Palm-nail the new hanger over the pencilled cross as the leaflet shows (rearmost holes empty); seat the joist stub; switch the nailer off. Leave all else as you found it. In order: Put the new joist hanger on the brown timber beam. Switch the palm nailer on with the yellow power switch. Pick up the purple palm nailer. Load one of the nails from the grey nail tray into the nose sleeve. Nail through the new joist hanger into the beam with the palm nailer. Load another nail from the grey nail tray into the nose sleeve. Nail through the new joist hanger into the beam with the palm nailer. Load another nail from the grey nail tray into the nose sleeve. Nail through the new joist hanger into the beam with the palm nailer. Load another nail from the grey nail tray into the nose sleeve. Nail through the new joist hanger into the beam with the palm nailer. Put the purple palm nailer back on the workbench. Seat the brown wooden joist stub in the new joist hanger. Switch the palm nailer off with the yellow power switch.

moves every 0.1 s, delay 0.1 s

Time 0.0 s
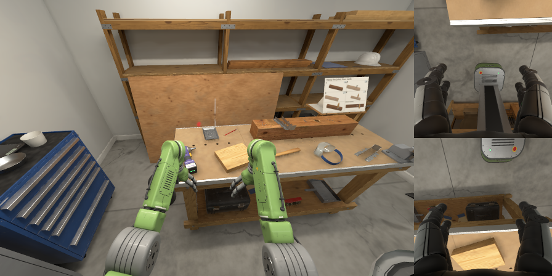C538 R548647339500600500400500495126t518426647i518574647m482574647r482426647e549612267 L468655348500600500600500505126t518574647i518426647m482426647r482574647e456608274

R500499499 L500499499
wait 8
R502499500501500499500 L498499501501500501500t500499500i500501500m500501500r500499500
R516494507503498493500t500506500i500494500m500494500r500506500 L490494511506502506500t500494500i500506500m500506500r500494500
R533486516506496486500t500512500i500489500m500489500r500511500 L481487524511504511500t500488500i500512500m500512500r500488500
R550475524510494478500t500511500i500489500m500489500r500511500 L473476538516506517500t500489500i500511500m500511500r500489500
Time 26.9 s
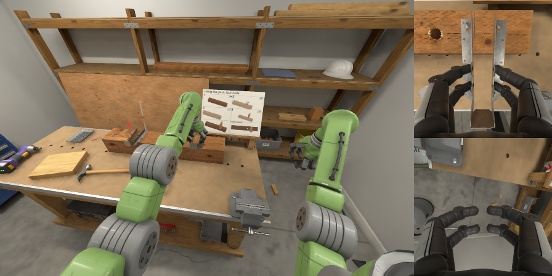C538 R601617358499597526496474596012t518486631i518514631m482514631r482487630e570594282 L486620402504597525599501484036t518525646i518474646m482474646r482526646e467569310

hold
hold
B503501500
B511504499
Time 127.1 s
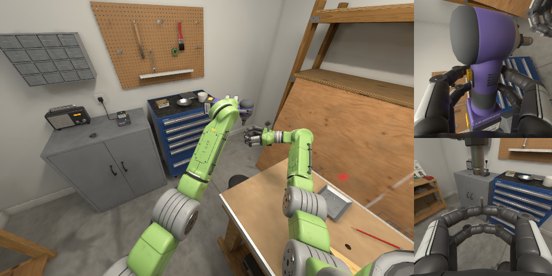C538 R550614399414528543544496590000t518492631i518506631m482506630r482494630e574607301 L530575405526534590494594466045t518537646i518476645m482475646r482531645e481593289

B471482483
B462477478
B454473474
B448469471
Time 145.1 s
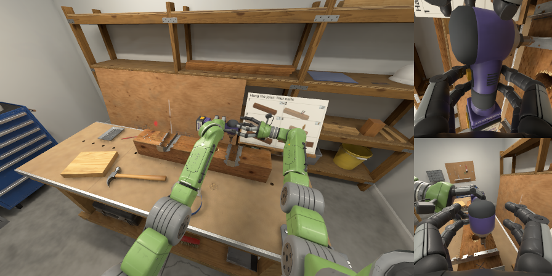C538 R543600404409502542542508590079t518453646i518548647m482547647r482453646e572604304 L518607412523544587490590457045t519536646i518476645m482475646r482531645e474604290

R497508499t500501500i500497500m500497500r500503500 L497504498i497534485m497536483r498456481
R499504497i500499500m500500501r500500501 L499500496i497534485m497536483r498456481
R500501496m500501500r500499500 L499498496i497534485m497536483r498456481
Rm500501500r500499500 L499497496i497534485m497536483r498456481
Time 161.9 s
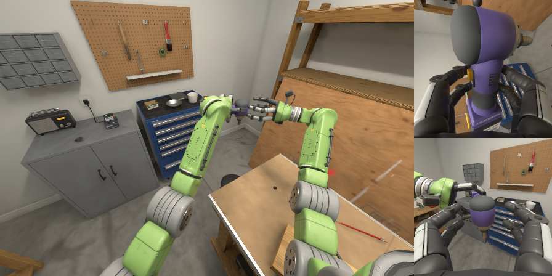C538 R552569394411503546546500589078t518453647i518547647m482547646r482453647e577598299 L525575406529537588493593463045t519538646i518477645m482476646r482532646e477592290

B516509509
B507504504
hold
hold
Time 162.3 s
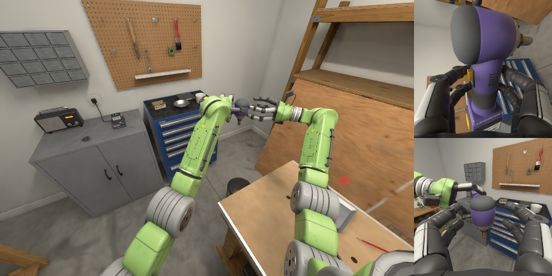C539 R552569393411503546546500589078t518453647i518547647m482547646r482453647e578598297 L525575405529537588493593463045t519538646i518477645m482476646r482532646e479592288

hold
hold
hold
hold
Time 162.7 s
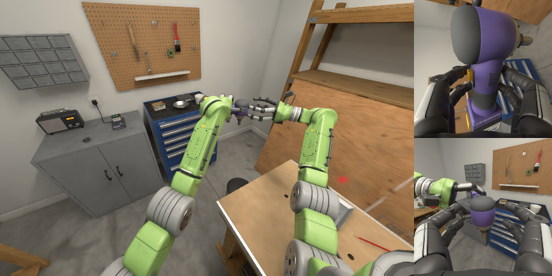C538 R551569394411503546546500589078t518453647i518547647m482547646r482453647e576598301 L524575407529537588492593464045t519538646i518477645m482476646r482532646e476592292

hold
hold
hold
hold
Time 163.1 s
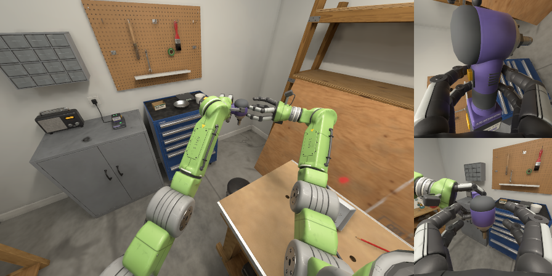C538 R552569394411503546546500589078t518453647i518547647m482547646r482453647e577598299 L525575406529537588493593463045t519538646i518477645m482476646r482532646e478592290

R509500492502500498500t500504498i500495498m500495497r500505497
R519503487504499495500t500509492i500490491m500489489r500511489
R522508484508498491500t500511488i500488487m500487485r500513485
R521512483511497488500t500512487i500488487m500489488r500511488
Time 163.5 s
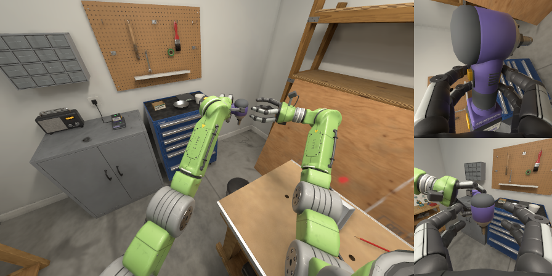C538 R556570392411504546546496589067t518458644i518541644m482540642r482460642e579598299 L524575406529537588493593463045t519538646i518477645m482476646r482532646e477592291

R520515483512497486500t500509492i500489492m500490494r500511494
R519514484513496485500t500506496i500490496m500490498r500510498
R518515485513496485500t500503499i500490499m500488500r500511500
R518515485513497485500t500504500i500488500m500488500r500512500
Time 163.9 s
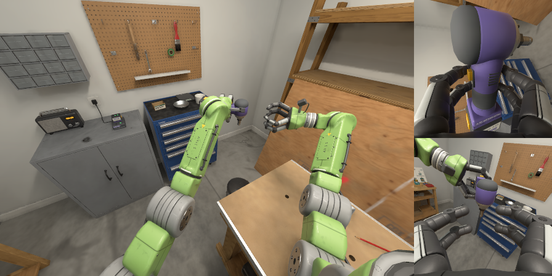C538 R564575386411512544541476588041t518471632i518528631m482528631r482473631e583598297 L524575406529537588492593463045t519538646i518477645m482476646r482532646e477592291

R518515485513497485500t500505500i500489500m500495500r500505500
R518514485513496485500t500507500i500495500m500494500r500506500 L498496497
R519515484513496485500t500510500i500496500
R519515484512497486500t500501498i500497498m500496498r500504498
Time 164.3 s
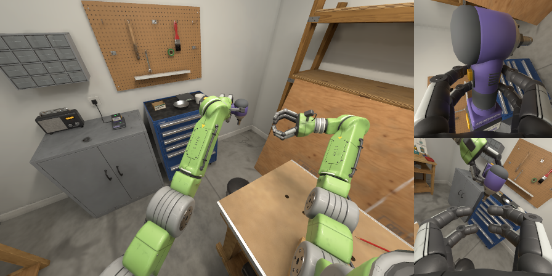C538 R572583381413523544529452583023t518476631i518515631m482517631r482483631e587600295 L524575406529537588493593463045t519538646i518477645m482476646r482532646e477592291

R518515484512496486500t500506496i500488494m500488494r500512494
R518514485512494486500t500503500i500499500m500499500r500501500
R518515485512493486500t500505502i500503502m500503502
R518514485511492486500t500501501i500501501m500501501r500499501
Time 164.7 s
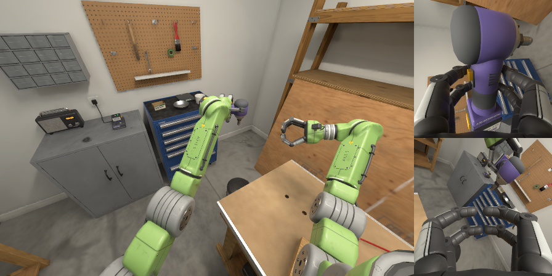C538 R582591375416533544510431572007t518484629i518508628m482508628r482492628e590601292 L524575406529537588493593463045t519538646i518477645m482476646r482532646e477592291

R519515485511492485500t500502500i500503501m500503501r500497501
R518515485511492486500t500501500
R518514485511492486500
R518514485511492486500
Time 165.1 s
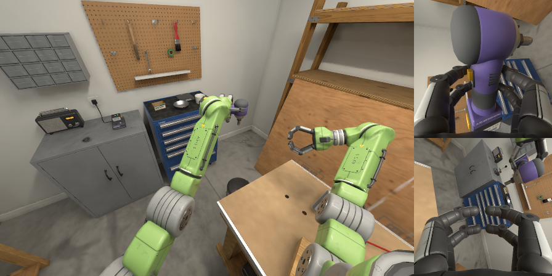C538 R591599370419543541487420559009t518487630i518512630m482512630r482488630e593601290 L524575406529537588493593463045t519538646i518477645m482476646r482532646e477592291

R519514484510492486500
R518515484510492486500
R518514485511491486500
R518515484511491486500
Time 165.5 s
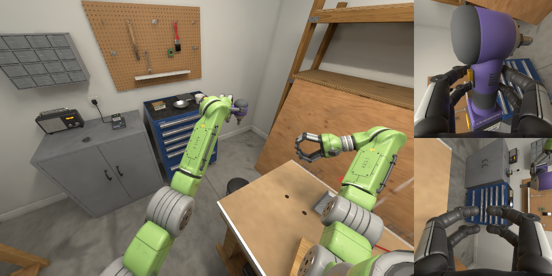C538 R598605365424551539467417545010t518487630i518513630m482513630r482487630e595600288 L524575406529537588493593463045t519538646i518477645m482476646r482532646e477592291

R518515484510490486500
R518515484509489486500
R518514485509488487500
R519515485508488487500
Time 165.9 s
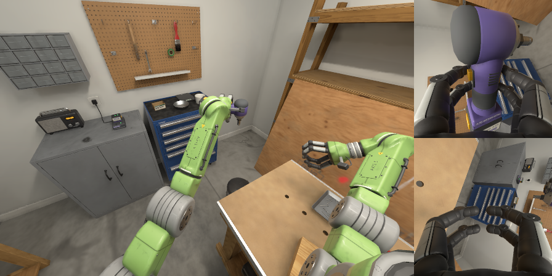C538 R608613359430561537444421523010t518487630i518513630m482513630r482487630e596594284 L524575407529537588493593463045t519538646i518477645m482476646r482532646e477592291

R519514485508488487500
R518514485508488487500
R518514485508488487500
R518515484508488487500
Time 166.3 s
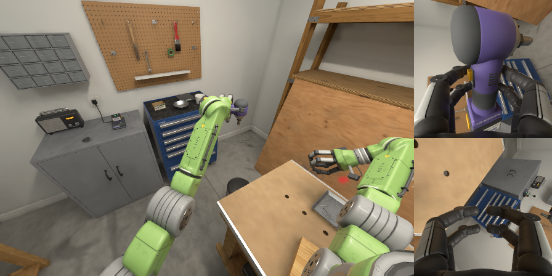C538 R616621353435569533428431503010t518487630i518513630m482513630r482487630e598591283 L524575407529537588493593463045t519538646i518477645m482476646r482532646e477592291

R518515484509487487500
R517515485508487487500
R518515485508487487500
R518515485508487488500 Lt499470491i501534484m501535483r501455481
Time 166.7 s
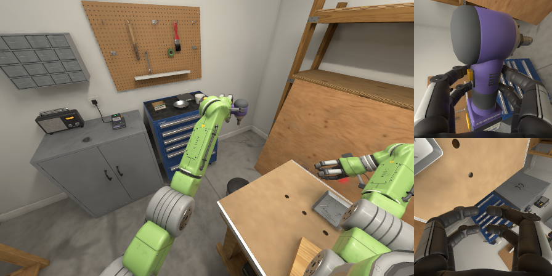C538 R625628348443576530418446480010t518487630i518513630m482513630r482487630e600593281 L524575407529537588493593463045t519538646i518477645m482476646r482532646e477592291

R518515485507486488500
R518514485505485489500
R518514485505485489500
R518515485505485489500
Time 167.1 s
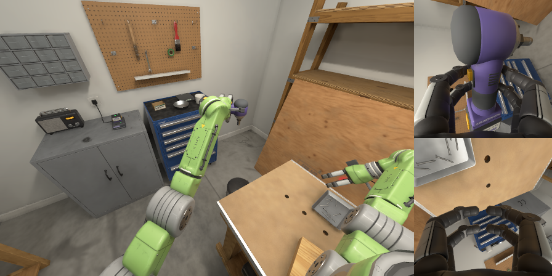C538 R634635343450582527417463459010t518487630i518513630m482513630r482487630e603597280 L524575407529537588493593463045t518538646i518477645m482476646r482532646e477592291

R517515485504485489500e505507500
R517514485504485489500e504505499
R518514485505484488500
R518515484505484489500e503510498
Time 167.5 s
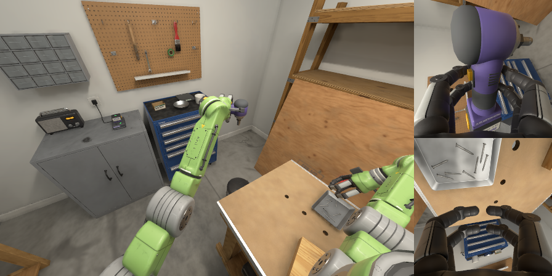C538 R642643337457588522424478439010t518487630i518513630m482513630r482487630e605599280 L524575407529537588493593463045t518538646i518477645m482476646r482532646e477592291

R518515485504485489500e503508497 Le501495502
R517517485504485489500
R515525487504487490500
R511532489504489492500e500521497
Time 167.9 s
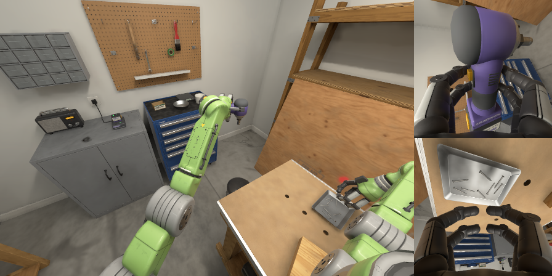C538 R651650332466592519438494422010t518487630i518513630m482513630r482487630e607603278 L524574407529537588492593463045t518538646i518477645m482476646r482532646e477591291

R505531493502494495500
R501522496
R499510498
hold
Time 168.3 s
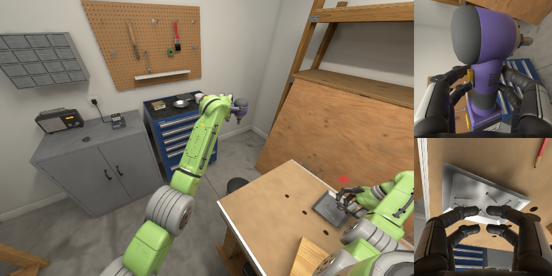C538 R654661329471594519446500416010t518487630i518513630m482513630r482487630e607610277 L524574407529537588493593463045t518538646i518477645m482476646r482532646e476591291

hold
hold
hold
hold
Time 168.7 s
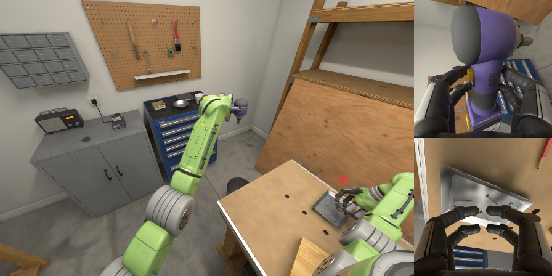C538 R655663329472594519446500416010t518487630i518513630m482513630r482487630e606611277 L524574407529537588493593463045t518538646i518477645m482476646r482532646e477591291

hold
R498498498
R497498499
hold
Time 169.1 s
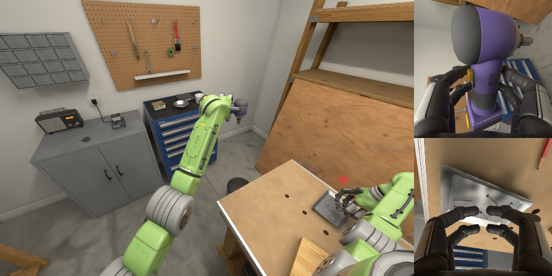C538 R655663329472594519446500416010t518487630i518513630m482513630r482487630e606611277 L524574407529537588493593463045t518538646i518477645m482476646r482532646e476591291

hold
hold
R492503494500498500500e495500498
R486509490
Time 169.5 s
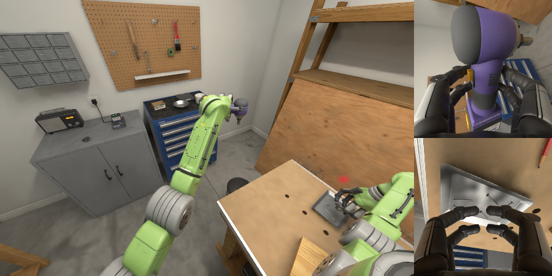C538 R654663330472594519446500416010t518487630i518513630m482513630r482487630e606611277 L524574407529537588493593463045t518538646i518477645m482476646r482532646e477591291

R485512490500498500500
R487513491
R492511495
R496510497
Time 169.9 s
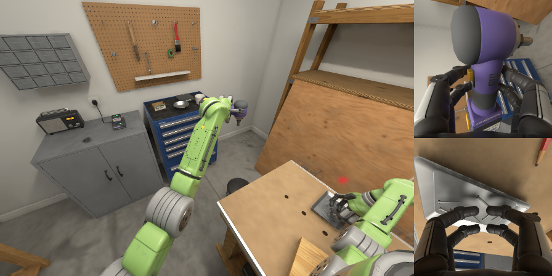C538 R650670327471594518448500414010t518487630i518513630m482513630r482487630e602617274 L524576407529537588493593463045t518538646i518477645m482476646r482532646e476592291

R498505498
hold
hold
hold
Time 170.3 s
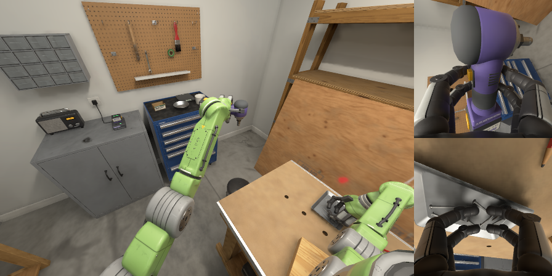C538 R649674326471594518448500414010t518487630i518513630m482513630r482487630e601619274 L524576407529537588492593463045t518538646i518477645m482476646r482532646e476592291

hold
R499499498
hold
R498499498
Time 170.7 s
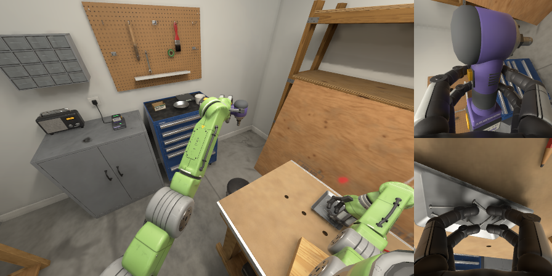C538 R649674326471594518448500414010t518487630i518513630m482513630r482487630e601619274 L524576407529537588493593463045t518538646i518477645m482476646r482532646e476592291

R498500498t500505500i500495500m500495500r500505500
hold
R498499498m500495500r500505500
Rt500503501i500496501m500495500r500505500
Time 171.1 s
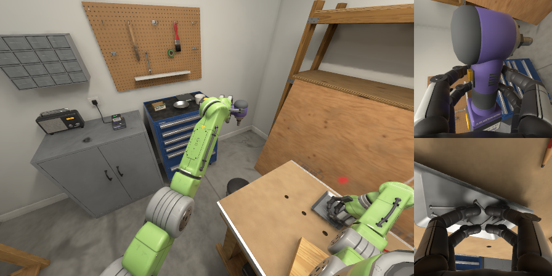C538 R649674327471594518448500414003t518491630i518510630m482510631r482490631e601619274 L524576407529537588493593463045t518538646i518477645m482476646r482532646e477592291

Rt500503501i500496501m500495500r500505500
Rt500499500i500498499m500498499r500502499
Rt500501498i500496497m500496497r500504497
Rm500496496
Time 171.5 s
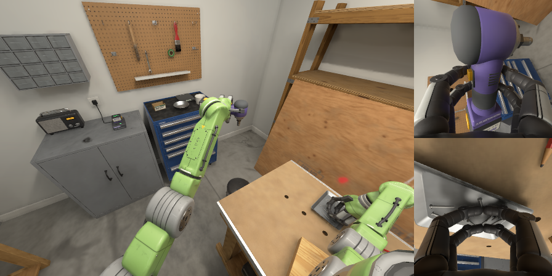C538 R649673327471594518448500414000t518493631i518508631m482507631r482493631e601619274 L524576407529537588493593463045t518538646i518477645m482476646r482532646e477592291

Rt500503499i500495498m500495497r500505497
R499498498
hold
hold
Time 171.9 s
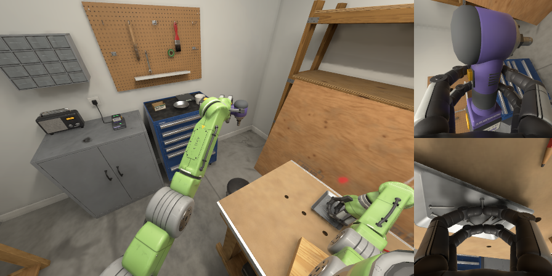C538 R649674327471594518448500414000t518493630i518507630m482506630r482494630e601619274 L524576407529537588493593463045t518538646i518477645m482476646r482532646e477592291

R499494498
R498490498
R498484498r500504498
R498479498t500502499i500497498m500497499r500503499
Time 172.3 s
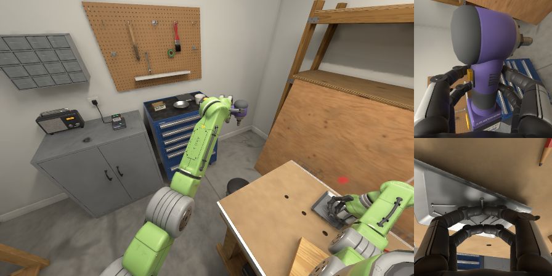C538 R649672326471594518448500414000t518493630i518507630m482506630r482494630e601618274 L524576407529537588493593463045t518538646i518477645m482476646r482532646e476592291

R498474498
R498473498
R499481498
R499492498500499501500
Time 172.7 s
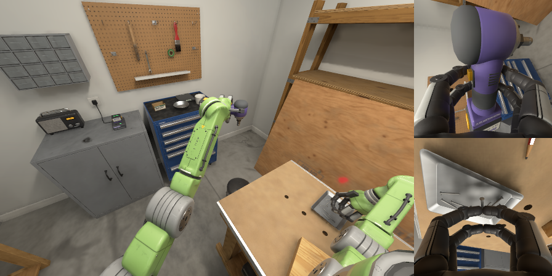C538 R649663327471594518448501414000t518493630i518507630m482506630r482494631e601614274 L524576407529537588493593463045t518538646i518477645m482476646r482532646e476592291

hold
hold
R498485498500501500500i500496498m500496498r500504498
R495471499500503501500t500504498i500494497m500494497r500506497
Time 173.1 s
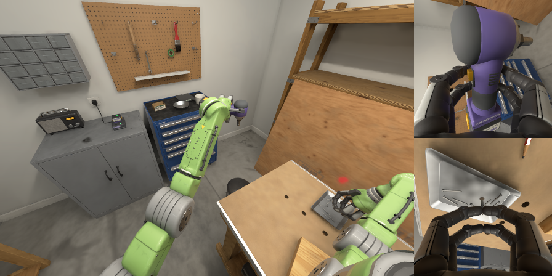C538 R649661327470594517449500414000t518493630i518507630m482506630r482494631e602613274 L524576407529537588492593463045t518538646i518477645m482476646r482532646e476592291

R489467504498507504500t500504497i500493496m500493496r500507496
R483472508496512507500t500506496i500492495m500491495r500509495
R480480511496515508500i500490494m500490494r500510494
R480488511496516509500t500507495i500489493m500489493r500511493
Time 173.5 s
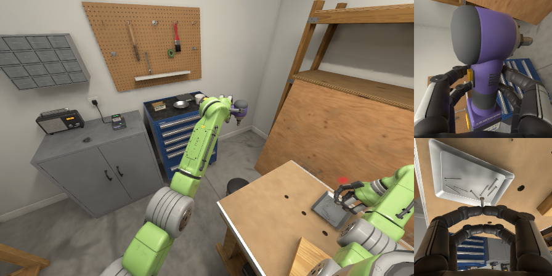C538 R645650329468593518440495420000t518493630i518507631m482506630r482494630e601605276 L524576407529537588493593463045t518538646i518477645m482476646r482532646e476592291

R480491512495516509500t500508495i500488492m500488492r500512492
R479491512495516509500t500509494i500486491m500486491r500514491
R479491511496516509500
R479491511496516509500t500508495i500488492m500488493r500512493
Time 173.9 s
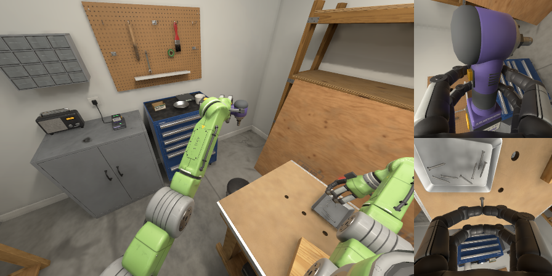C538 R637646335461590520425481437000t518493630i518507631m482506630r482494630e598600277 L524576407529537588492593463045t518538646i518477645m482476646r482532646e476592291

R479491511496516509500t500505497i500492495m500492496r500508496
R479492511496516509500t500506496i500490494m500490495r500509495
R479491512495516509500t500507495i500489493m500489493r500511493 Li499534484m499535483r499455481
R479491512494516509500t500508495i500488492m500488492r500512492 Li499534484m499535483r499455481
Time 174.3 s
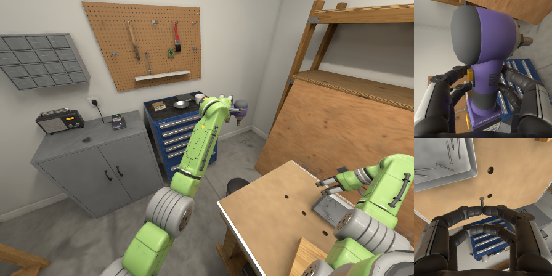C538 R628643341455586525415467458000t518493631i518507631m482506630r482494631e595597278 L524576407529537588493593463045t518538646i518477645m482476646r482532646e477592291

R479491511494515510500t500509494i500486491m500486491r500514491e496498506 Li499534484m499535483r499455481
R480492511493514510500i500486490e497503507 Li499534484m499535483r499455481e501497502
R480491512493514510500e498504508 Li499534484m499535483r499455481e501496502
R480490512493514510500e497500507 Li499534484m499535483r499455481
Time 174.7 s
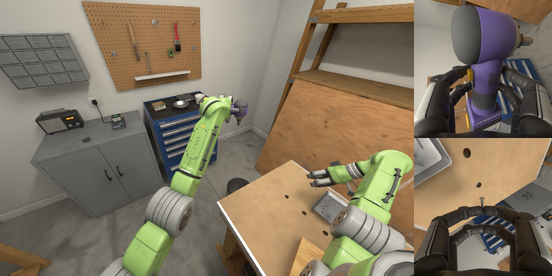C538 R620639347449582527414453482000t518493631i518507631m482506630r482494630e593595279 L524576407529537588493593463045t518538646i518477645m482476646r482532646e477592291

R479491511493514510500e497499506 Li499534484m499535483r499455481
R479491511493514510500e496501506 Li499534484m499535483r499455481
R479492511493514511500e496502506 Li499534484m499535483r499455481
R479492511493514511500e496503505 Li499534484m499535483r499455481
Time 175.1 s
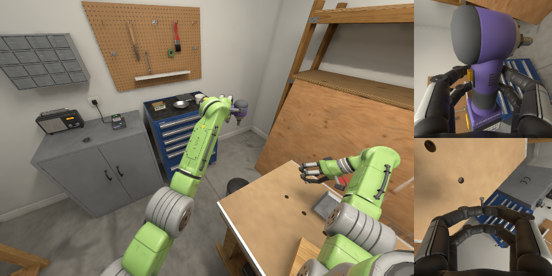C538 R611636353444577529420440505000t518493631i518507631m482506630r482494630e590596281 L524576407529537588493593463045t518538646i518477645m482476646r482532646e476592290

R479491511493514511500e495505505 Li498534484m498535483r499455481e501496502
R479491511492513510500e495503505 Li498534484m498535483r498455481
R480491512492513510500e495500506 Li498534484m498535483r498455481
R479492512491513511500e495502506 Li498534484m498535483r498455481
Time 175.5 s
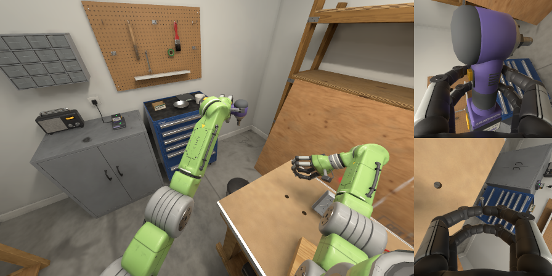C538 R603633359438572533434430528000t518493631i518507631m482506630r482494630e588597282 L524576407529537588492593463045t518538646i518477645m482476646r482532646e476591290

R479492511491512512500e497502507 Li498534484m498535483r498455481
R479491511491511512500e497503508 Li498534484m498535483r498455481e501497502
R479491512490511511500e497503508 Li498534484m498535483r498455481e501495502
R480492511490511511500 Li498534484m498535483r498455481
